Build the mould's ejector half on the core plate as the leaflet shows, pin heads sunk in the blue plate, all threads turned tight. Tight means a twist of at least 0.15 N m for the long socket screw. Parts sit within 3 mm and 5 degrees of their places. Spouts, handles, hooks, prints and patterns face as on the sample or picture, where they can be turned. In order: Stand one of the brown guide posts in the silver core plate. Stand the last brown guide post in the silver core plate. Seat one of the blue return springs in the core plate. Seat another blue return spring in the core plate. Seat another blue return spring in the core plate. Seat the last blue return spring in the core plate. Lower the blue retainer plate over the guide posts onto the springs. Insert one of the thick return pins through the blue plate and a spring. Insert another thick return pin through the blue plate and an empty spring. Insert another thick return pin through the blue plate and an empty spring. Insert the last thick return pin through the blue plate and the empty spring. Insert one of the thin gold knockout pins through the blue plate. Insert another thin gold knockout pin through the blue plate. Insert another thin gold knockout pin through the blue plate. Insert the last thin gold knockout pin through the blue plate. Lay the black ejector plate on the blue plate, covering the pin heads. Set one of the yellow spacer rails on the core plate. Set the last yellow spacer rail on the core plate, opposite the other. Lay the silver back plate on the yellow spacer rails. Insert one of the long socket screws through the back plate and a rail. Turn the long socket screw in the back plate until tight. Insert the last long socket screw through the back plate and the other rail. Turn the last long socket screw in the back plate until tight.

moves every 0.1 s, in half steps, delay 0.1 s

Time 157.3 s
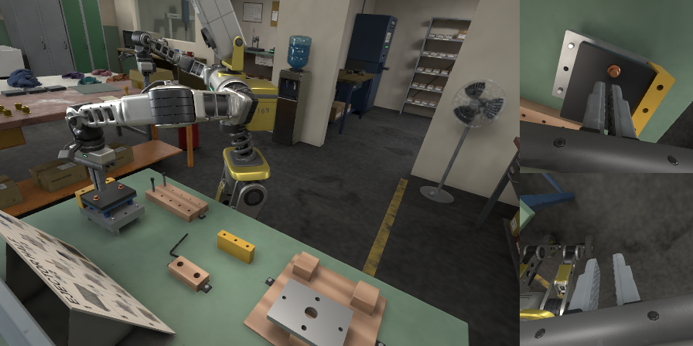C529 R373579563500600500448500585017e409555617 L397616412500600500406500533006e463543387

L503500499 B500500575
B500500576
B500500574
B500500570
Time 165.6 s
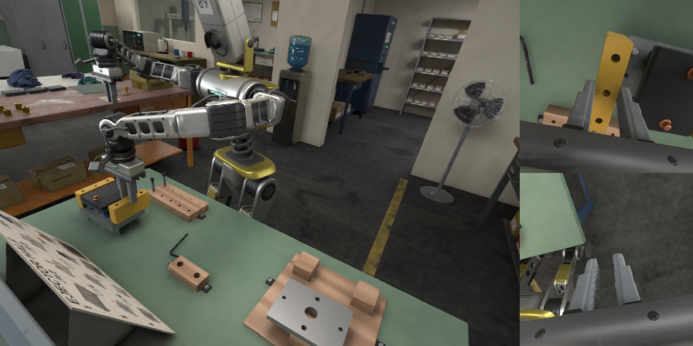C529 R362579514500600500418500558017e374555578 L413619411500600500413500550026e482549395

L471496517e470498516
L484496510e481494511
L494494504
L498496504
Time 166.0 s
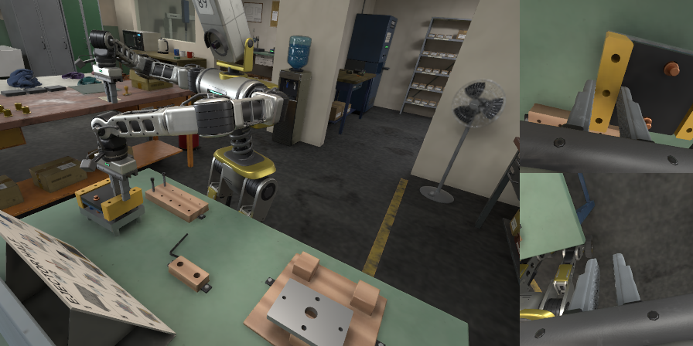C529 R362579514500600500418500558017e374555578 L408620413500600500414500550026e477549397

L501502503
L502508501
L502512501
L501514498
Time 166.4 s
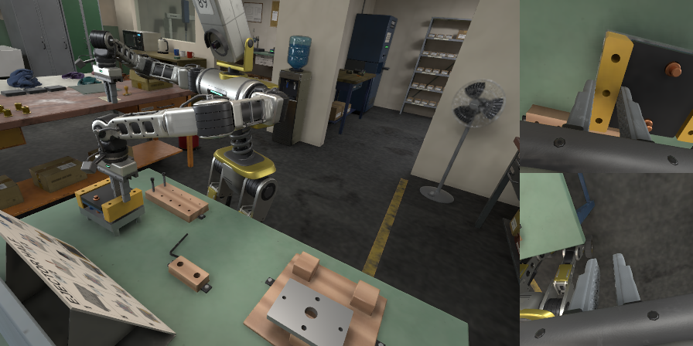C529 R362579514500600500418500558017e374555578 L408621414499600500413499550026e477550397

L503514499
L501512498
hold
hold
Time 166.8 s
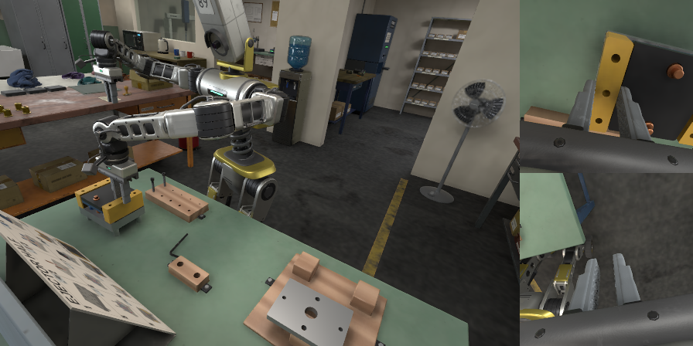C529 R362579514500600500418500558017e374555578 L408623414499600500413499550026e477550397

L500500500
L500500500500500500510
L500498500500500500506
hold
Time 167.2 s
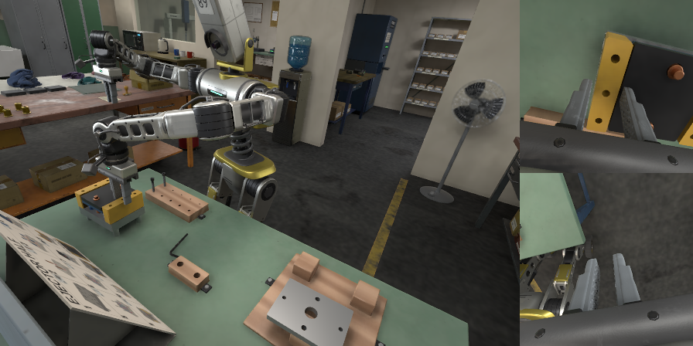C529 R362579514500600500418500558017e374555578 L408623413499600500413499550032e477550397

hold
hold
L500492500
L500484500
L500486500
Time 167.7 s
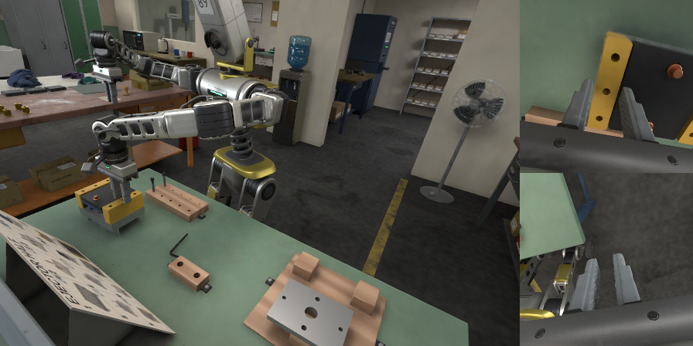C529 R362579514500600500418500558017e374555578 L408621414500600500413499550032e477550397

hold
hold
L500500500500500500476
hold
hold
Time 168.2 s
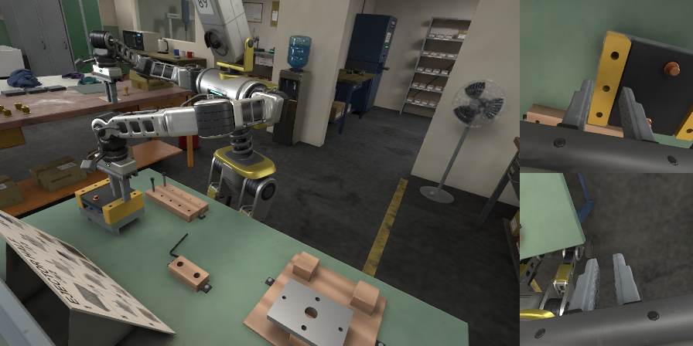C529 R362579514500600500418500558017e374555578 L408620414500600500414499550007e477549397

hold
L500502500
L500508500
L500518500
L502522501
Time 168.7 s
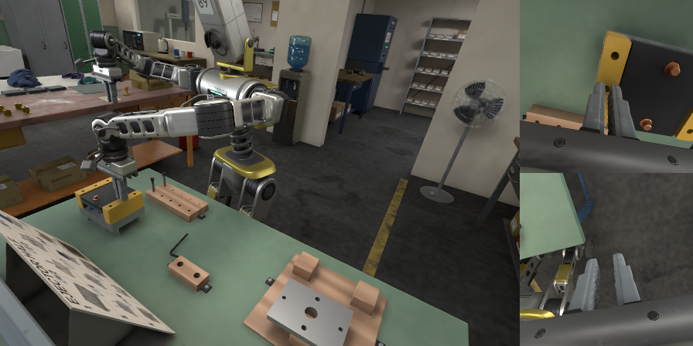C529 R362579514500600500418500558017e374555578 L408622414500600500414499550006e477550397

L502522501
hold
hold
hold
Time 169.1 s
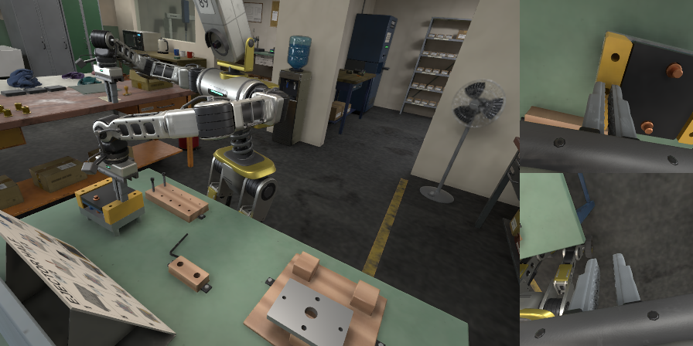C529 R362579514500600500418500558017e374555578 L408622414499600500414500550006e477551397

hold
L503494499501502498500
L509468496501506498500e511476496
L530450481501516503500
L557454464499526502540
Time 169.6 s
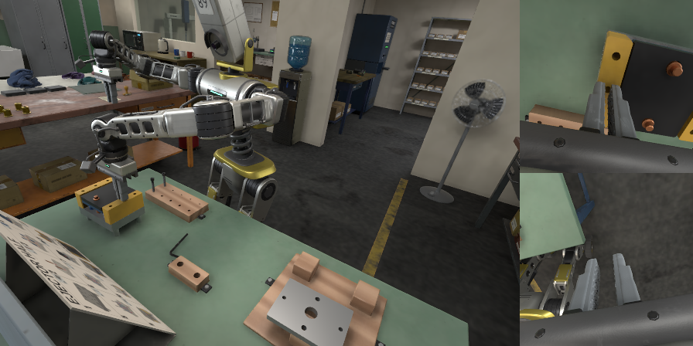C529 R362579514500600500418500558017e374555578 L410618413500600500415500553006e480547396

L577476449500532500540
L584494444500536500540
L590506442500534500513e594502474
L591508441500532500500e595502481
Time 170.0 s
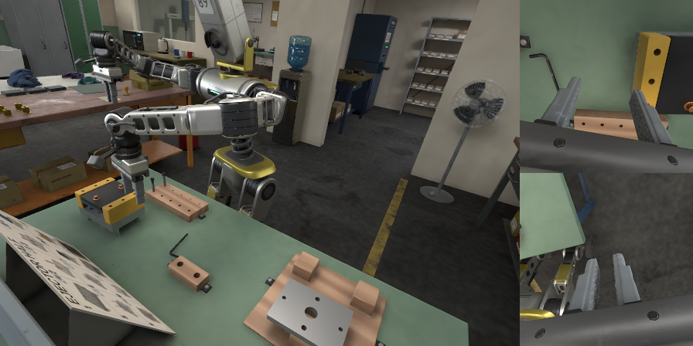C529 R362579514500600500418500558017e374555578 L426614402499600500430500572059e499546389

L592510441501530498500e597508486
L591510441501530498500e596510492
L591512441501530498500e592510500
L591512441498530499500
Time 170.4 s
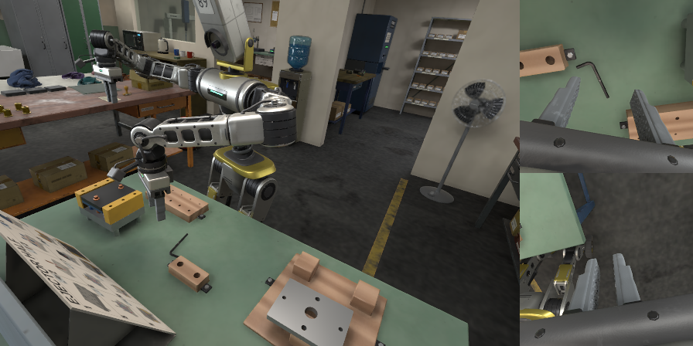C529 R362579514500600500418500558017e374555578 L446616390499600501448499585059e519548387

L591510441498530499500
L592510439500530500500
L592512441501532498500
L592512441499532497500
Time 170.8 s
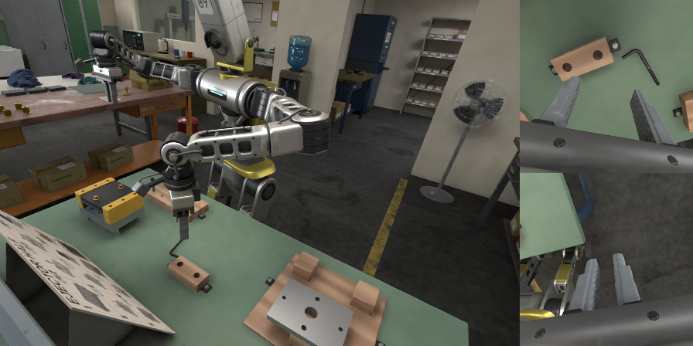C529 R362579514500600500418500558017e374555578 L468618375499600501471499596059e537552391

L591510441498532499500
L591510441500532500500
L592510439500534500500
L591512441500534500500
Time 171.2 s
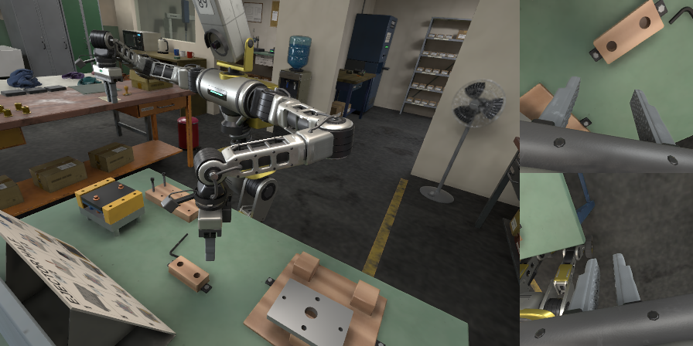C529 R362579514500600500418500558017e374555578 L485620365500600501491499600059e550555396

L591510441498534499500
L591510441498534499500
L591510441500534500500
L591512441500534500500
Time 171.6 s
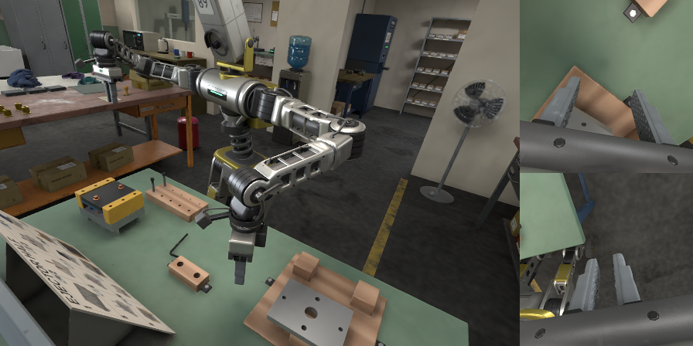C529 R362579514500600500418500558017e374555578 L504623352500600500516500599059e557557400

L588512441498536499500
L586512445498536499500
L576512451498536499500
L565514457499532497500
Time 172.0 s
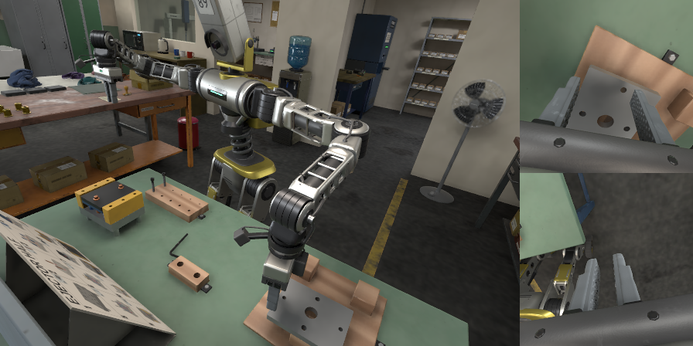C529 R362579514500600500418500558017e374555578 L523625340499600500540500592059e558557401

L552520464500522500500
L544524471500508500500
L526516484
hold
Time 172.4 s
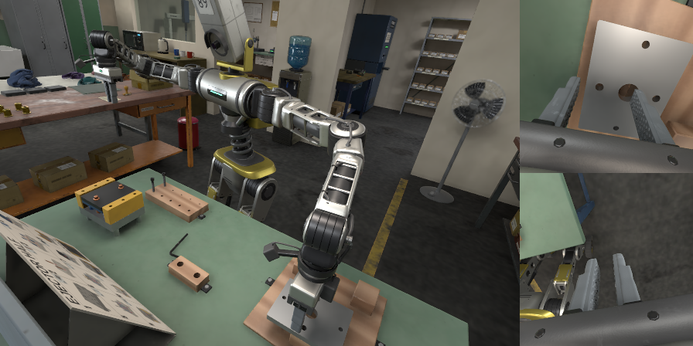C529 R362579514500600500418500558017e374555578 L534629333500600501551500586059e556558399

L500500500
hold
L500502500
L500514500
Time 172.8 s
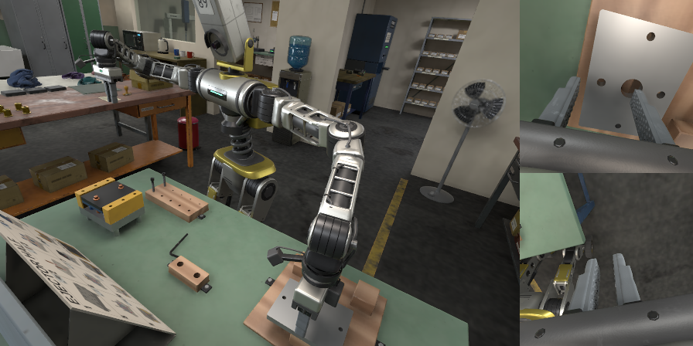C529 R362579514500600500418500558017e374555578 L534630333500600500551500586059e556558399

L498528499
L498536499
L497534501
L500520500
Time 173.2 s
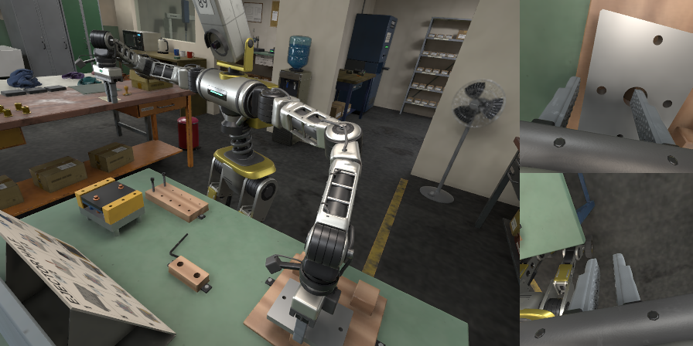C529 R362579514500600500418500558017e374555578 L534636333500600500551500586059e554559398

L500506500
L500500500498502499500
L500500500498502499460
L500500500500500500460
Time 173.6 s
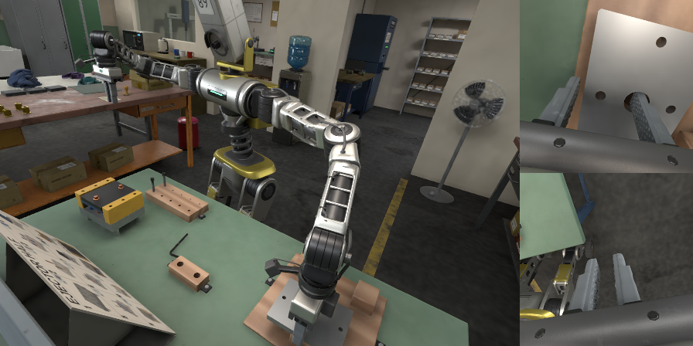C529 R362579514500600500418500558017e374555578 L534637333500600500552500585055e554559398

L500500500500500500460
L500500500500500500490
L500498500500500500490
L500494500500500500490
L500488500
L500480500
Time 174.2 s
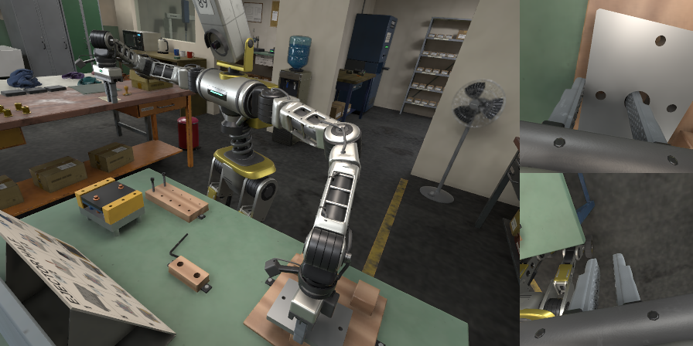C529 R362579514500600500418500558017e374555578 L534637333500600500552500585048e554559398

L500476500
L496476503
hold
L498476504504500497500
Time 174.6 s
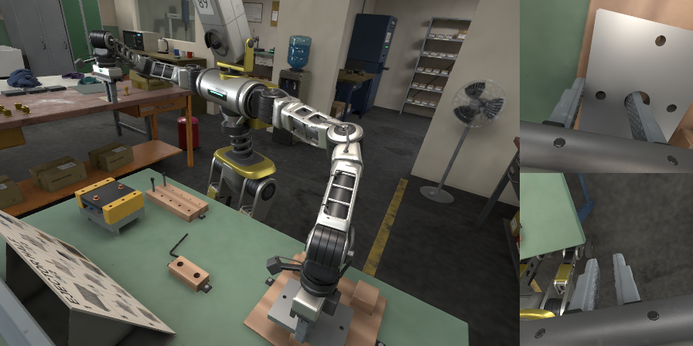C529 R362579513500600500418500558017e374555578 L534635332499600498552502585048e555559399

hold
L501482503505500498500
hold
L499488502504500497500
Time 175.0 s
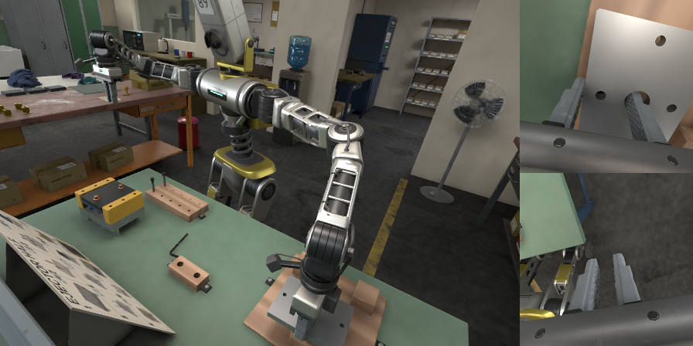C529 R362579513500600500418500558017e374555578 L534634332499600500552501586048e555558399

L497484505
L491464509
L480444517
L456444534
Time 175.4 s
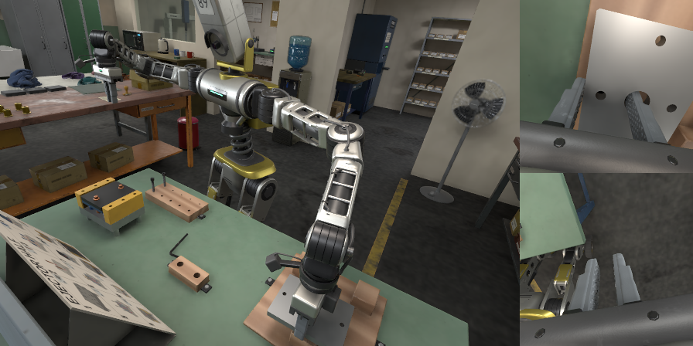C529 R362579513500600500418500558017e374555578 L533631333500600500552500585048e556558400

L434460552504498497500
L420472560
L417478561
L417480561
